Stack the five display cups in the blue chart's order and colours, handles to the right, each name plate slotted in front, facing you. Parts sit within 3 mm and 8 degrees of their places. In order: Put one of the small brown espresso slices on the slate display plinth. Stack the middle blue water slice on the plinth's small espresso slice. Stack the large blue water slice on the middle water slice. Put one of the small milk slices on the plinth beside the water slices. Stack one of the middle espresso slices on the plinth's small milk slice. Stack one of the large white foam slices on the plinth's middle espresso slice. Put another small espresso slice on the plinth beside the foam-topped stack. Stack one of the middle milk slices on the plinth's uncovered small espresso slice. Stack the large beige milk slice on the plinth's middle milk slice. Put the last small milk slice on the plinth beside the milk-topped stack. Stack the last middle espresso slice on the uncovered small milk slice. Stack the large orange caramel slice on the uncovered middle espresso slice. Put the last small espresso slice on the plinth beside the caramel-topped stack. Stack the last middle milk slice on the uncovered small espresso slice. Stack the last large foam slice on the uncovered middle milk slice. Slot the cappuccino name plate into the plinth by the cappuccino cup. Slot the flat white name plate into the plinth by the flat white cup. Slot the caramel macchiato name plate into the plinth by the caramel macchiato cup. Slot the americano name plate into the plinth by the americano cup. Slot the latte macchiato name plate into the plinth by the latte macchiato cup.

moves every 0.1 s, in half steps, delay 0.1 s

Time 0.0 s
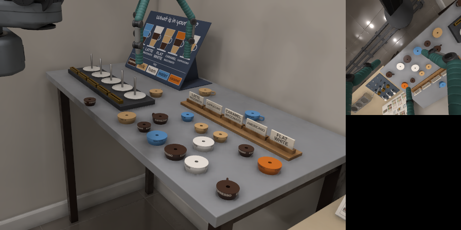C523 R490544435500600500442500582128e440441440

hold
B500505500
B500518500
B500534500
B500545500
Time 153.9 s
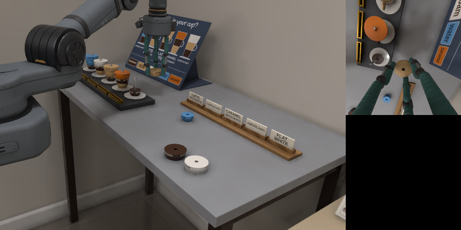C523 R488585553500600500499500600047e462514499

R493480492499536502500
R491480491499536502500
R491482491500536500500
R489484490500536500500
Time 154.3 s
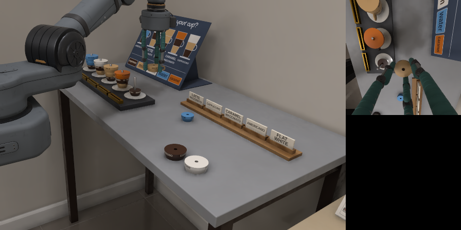C523 R487580551500600500527500596047e462510498

R489484490500536500500
R488486487500536500500
R487490487499536502500
R485492486499536502500
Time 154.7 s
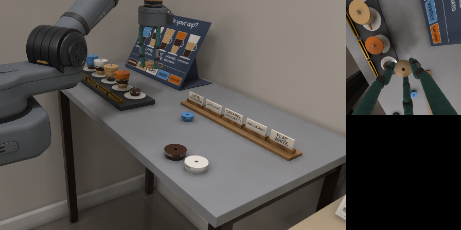C523 R484577549500600501552499585047e460505495

R485494486500536500500
R485496486498536499500
R483496485499536502500
R483500485499536502500
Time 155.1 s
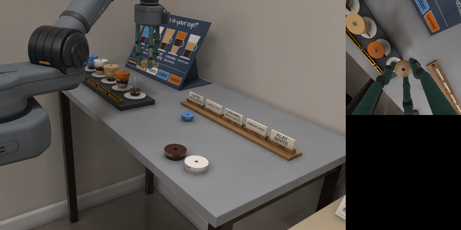C523 R481576546500600500573500568047e459501491

R486500484500536500500
R484500483500536500500
R480500481500536500500
R477502479500534500500
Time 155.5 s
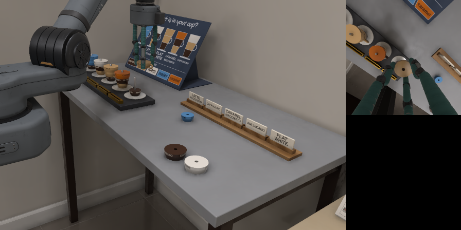C523 R478576542500600500589500545047e457496487

R474504476499530502500
R476510477499522502500
R480516481
R489520490498504499500
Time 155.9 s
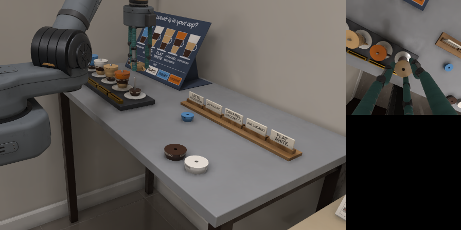C523 R472577538500600500597500525047e455492482

R497518496
R500512500
hold
hold
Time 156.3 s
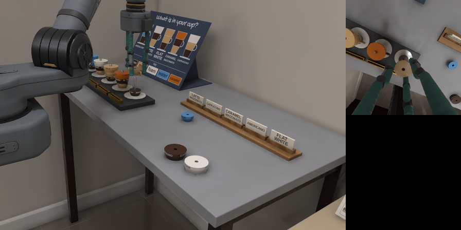C523 R471581536500600500597500523047e454492482

hold
hold
R500506500
R501510498
R501514498
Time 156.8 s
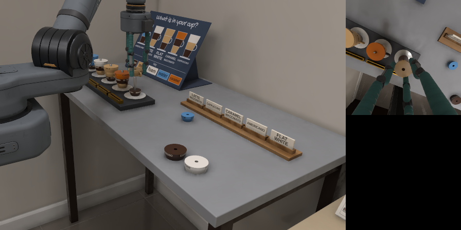C523 R471581536500600500597500523047e454492482

R500518500
R500528500502500501500
R500538500
R500546500
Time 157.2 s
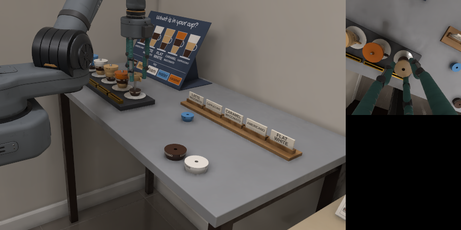C523 R471587536500600500597500523047e455493483

R500546500
R500534500
R500518500500500500516
hold
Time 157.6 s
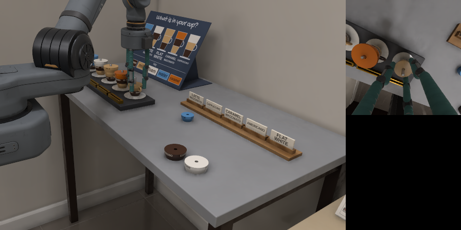C523 R471595536500600500597500523047e456496485

hold
hold
hold
R500500500
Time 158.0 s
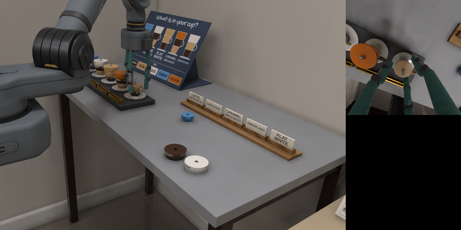C523 R471595536500600500597500523063e456496485

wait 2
R500484500
R502466496
R509448478500496500500
R519438454500492500510
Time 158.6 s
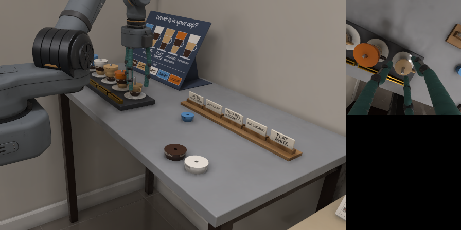C523 R471592536500600500597500523063e456495484

R531446428500490500500
R538464412500486500500e520466420
R541480404500484500500
R542486403497484501500
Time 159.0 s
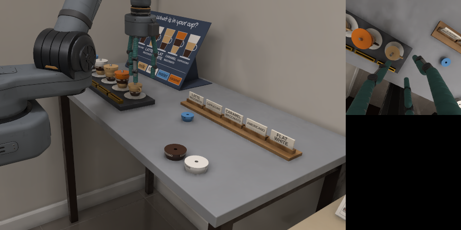C523 R477581522500600501595499531073e458486469

R542490403497484501500
R541494404497484501500
R542498403497484501500
R542500403500484500500
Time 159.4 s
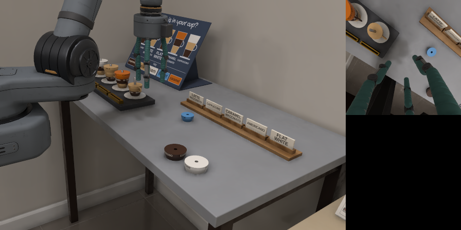C523 R486579501500600501591500542073e462480452

R542500403500486500500
R542498403497486501500
R542500403497484501500
R542502403498484499500
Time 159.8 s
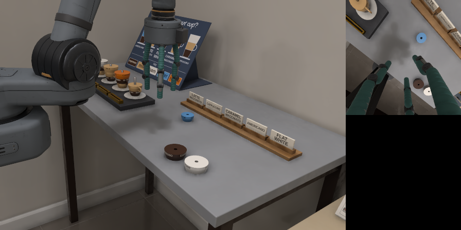C523 R495578479500600501585500552073e464477437

R542504403498484499500
R542504403500484500500
R542508403500486500500
R542510403498486499500
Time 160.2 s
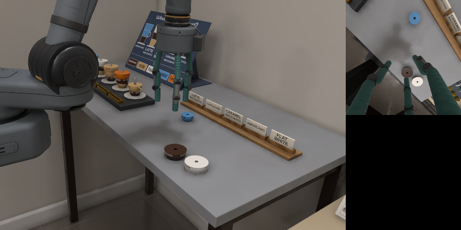C523 R504579458500600501578500563073e466476424

R541514404498484499500
R539522408498484499500
R538532416498488499500
R531540430498490499500e532514467
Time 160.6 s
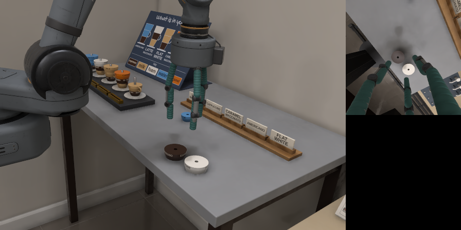C523 R513582437500600501570500571073e470476413

R520540456
R508536479500498500500
R502528496
R500520500
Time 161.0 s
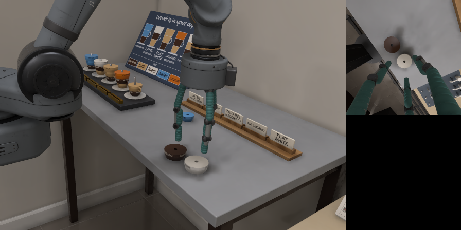C523 R517591426499600501567500575073e476479409

R500510500
hold
hold
hold
hold
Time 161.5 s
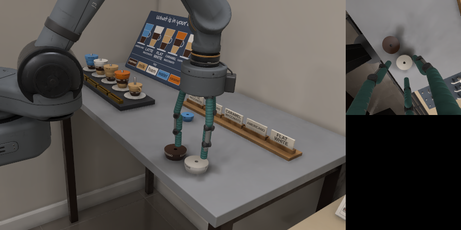C523 R518594426499600500567500575073e477480409

R503514499
R503532499498500499500
R505548498
R504556500499500497460
